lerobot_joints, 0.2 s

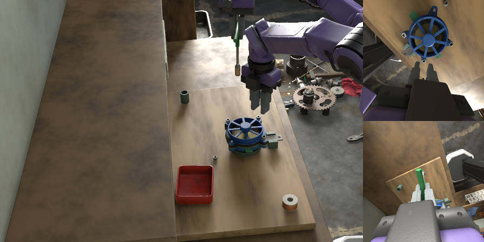R joints 107 67 103 102 -8 -157 -153, 452 -339 215, 0 0 -100, -99 17 0, 11. L joints 145 -14 53 84 -1 -77 132, 407 -117 116, 0 0 -100, 75 -66 0, 21. Torso joints 607. Base. Camera 538 1027 982, 6 -78 -62, -100 -1 -7
{"right_j1.pos": 107.0, "right_j2.pos": 67.0, "right_j3.pos": 102.8, "right_j4.pos": 101.5, "right_j5.pos": -8.2, "right_j6.pos": -157.5, "right_j7.pos": -153.4, "right_grip.pos": 12, "left_j1.pos": 144.7, "left_j2.pos": -13.6, "left_j3.pos": 53.2, "left_j4.pos": 83.8, "left_j5.pos": -0.7, "left_j6.pos": -77.4, "left_j7.pos": 132.0, "left_grip.pos": 22, "t1.pos": 606.8, "forward.pos": 0.0, "left.pos": 0.0, "turn_left.pos": 0.0}

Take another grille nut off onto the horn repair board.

{"right_j1.pos": 107.2, "right_j2.pos": 67.0, "right_j3.pos": 102.8, "right_j4.pos": 101.5, "right_j5.pos": -8.1, "right_j6.pos": -157.6, "right_j7.pos": -153.3, "right_grip.pos": 0, "left_j1.pos": 143.6, "left_j2.pos": -14.6, "left_j3.pos": 52.2, "left_j4.pos": 84.8, "left_j5.pos": -2.2, "left_j6.pos": -74.3, "left_j7.pos": 131.2, "left_grip.pos": 22, "t1.pos": 606.8, "forward.pos": -0.2, "left.pos": 0.0, "turn_left.pos": 0.0}
